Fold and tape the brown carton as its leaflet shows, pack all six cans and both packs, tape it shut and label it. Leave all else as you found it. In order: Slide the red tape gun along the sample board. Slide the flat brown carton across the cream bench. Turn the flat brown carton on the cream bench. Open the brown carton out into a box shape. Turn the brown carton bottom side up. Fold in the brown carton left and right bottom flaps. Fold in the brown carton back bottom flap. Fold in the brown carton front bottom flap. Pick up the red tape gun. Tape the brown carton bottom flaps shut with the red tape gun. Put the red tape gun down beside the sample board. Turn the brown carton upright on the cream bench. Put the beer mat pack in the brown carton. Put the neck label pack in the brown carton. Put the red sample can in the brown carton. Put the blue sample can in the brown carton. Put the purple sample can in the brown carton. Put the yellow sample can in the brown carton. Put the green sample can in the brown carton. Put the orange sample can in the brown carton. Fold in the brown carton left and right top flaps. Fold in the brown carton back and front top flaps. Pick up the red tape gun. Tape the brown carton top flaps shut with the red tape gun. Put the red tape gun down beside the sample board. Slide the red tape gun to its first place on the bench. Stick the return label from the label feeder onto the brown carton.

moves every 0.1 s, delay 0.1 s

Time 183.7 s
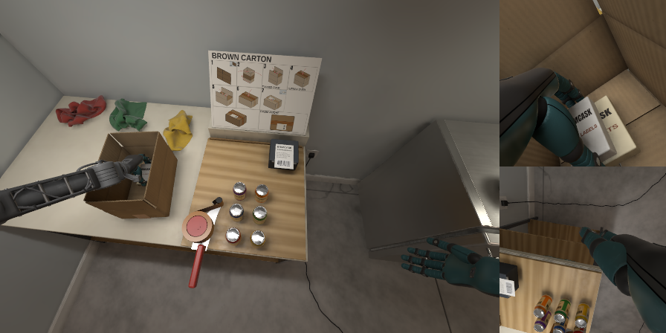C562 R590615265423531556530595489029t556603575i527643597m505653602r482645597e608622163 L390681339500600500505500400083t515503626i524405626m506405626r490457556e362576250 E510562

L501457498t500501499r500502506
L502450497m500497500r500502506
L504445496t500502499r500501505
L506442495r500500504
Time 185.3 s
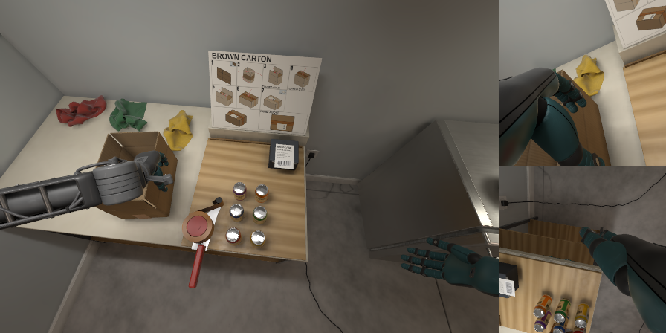C562 R590615265423531556530595489029t556603575i527643597m505653602r482645597e608622163 L438636309500600501527501404070t515495625i524410626m506410625r490460566e364568254 E510562

L553516465499494500500e544506557
L551517465500493500500e552510556
L551518464500493499500
L550520464499493500500
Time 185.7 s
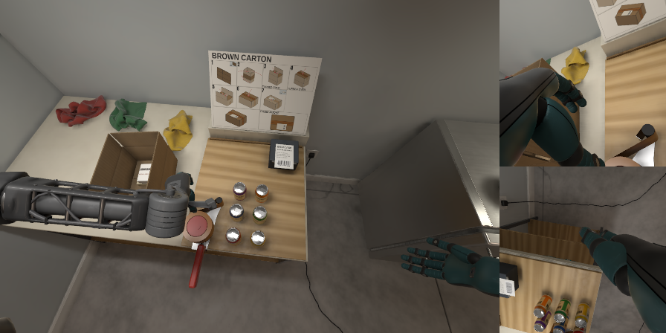C562 R590615265423531556530595489029t556603575i527643597m505653602r482645597e608622163 L459643295500600501536501407074t515498625i524409626m506409625r490460566e384572276 E510562

L548523465499493500500
L545527466500493500500e566535525
L539529470500494500500e559535514
L530529476500495500500e546530506
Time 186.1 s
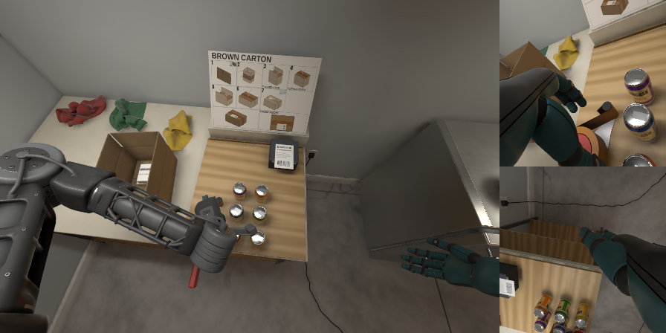C562 R590615265423531556530595489029t556603575i527643597m505653602r482645597e608622163 L478653281500600500545500411074t515498625i524409626m506409625r490460566e410586287 E510562

L519522485500496499500
L508511493
hold
hold
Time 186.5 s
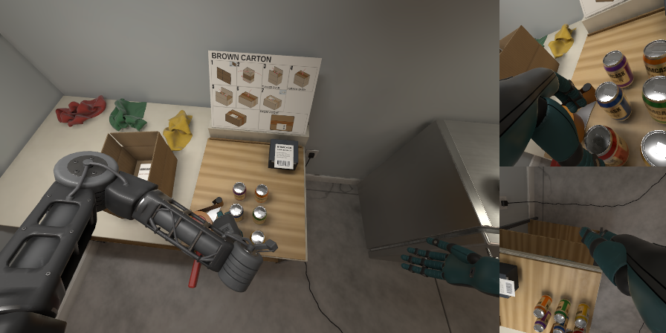C562 R590615265423531556530595489029t556603575i527643597m505653602r482645597e607622163 L485660275500600500549500413074t515498625i524409626m506409625r490460566e417592287 E510562

hold
L500506500
L500513499
L500518499
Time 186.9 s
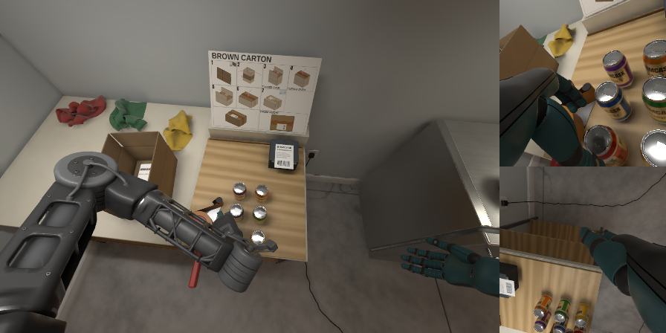C562 R590615265423531556530595489029t556603575i527643597m505653602r482645597e607622163 L485662275500600500549500413074t515498625i524409626m506409625r490460566e417593287 E510562

L500520499
L500520499
L499519499e503505499
L499517499
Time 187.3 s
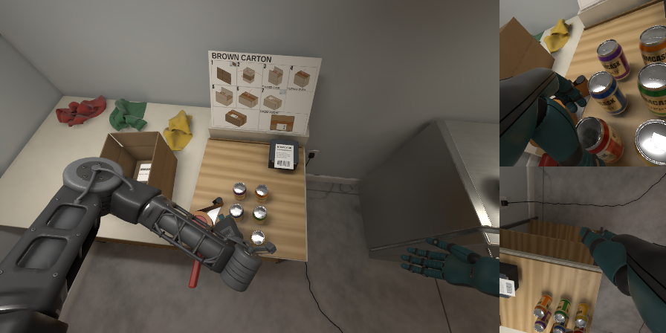C562 R590615265423531556530595489029t556603575i527643597m505653602r482645597e608622163 L485670275500600500549500413074t515498625i524409626m506409625r490460566e418596286 E510562

L500516500
L500513500
L500510500
L500506500
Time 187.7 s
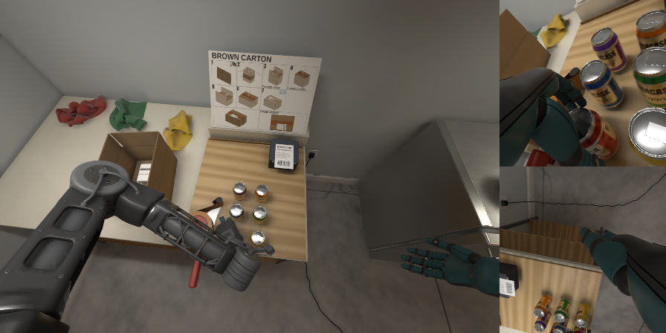C562 R590615265423531556530595489029t556603575i527643597m505653602r482645597e608622163 L485676275500600500549500413074t515498625i524409626m506409625r490460566e419599285 E510562

hold
hold
Lt500497499i500505500m500506500
Lt500491499i500511500m500512500
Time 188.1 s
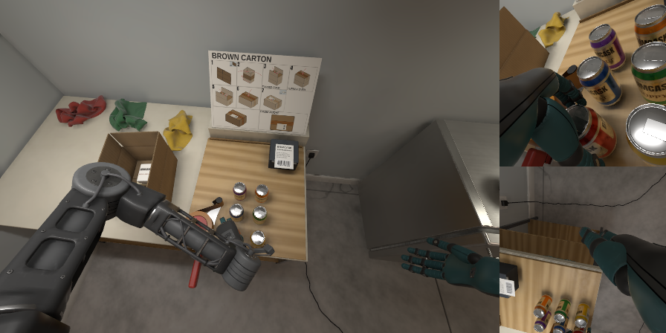C562 R590615265423531556530595489029t556603575i527643597m505653602r482645597e608622163 L485677275500600500549500413072t515497625i524410626m506410625r490460566e419599285 E510562

Lt500490500i500511500m500512500
Lt500488500i500511500m500512500
Lt500489500i500505500m500501500
L500500500i500505500m500498500
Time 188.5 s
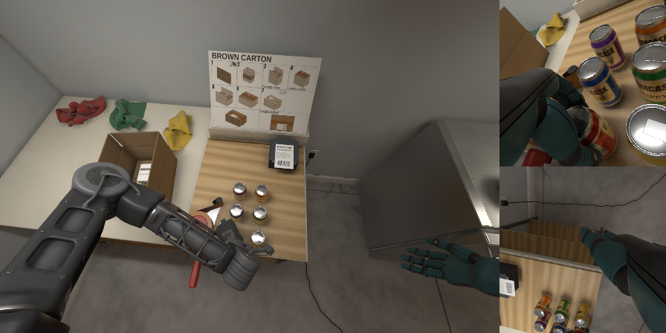C562 R590615265423531556530595489029t556603575i527643597m505653602r482645597e608622163 L485677275500600500549500413049t515485625i524422626m506421626r490460566e419599285 E510562

Lt500499499i500503499m500503499r500500499
Lt501492499i499508499m500509499r500500497
Lt501483497i499512498m500512497
Lt502479497m500510498r500500497
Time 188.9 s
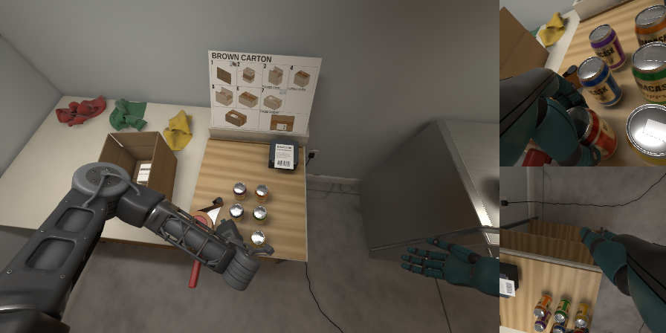C562 R590615265423531556530595489029t556603575i527643597m505653602r482645597e608622163 L485677275500600500549500413046t515486624i524424625m506424625r490460563e419599285 E510562

Lt502476496i499512498m500510498r500500497
hold
Lm500511498r500500497
Lm500511497r500499497
hold
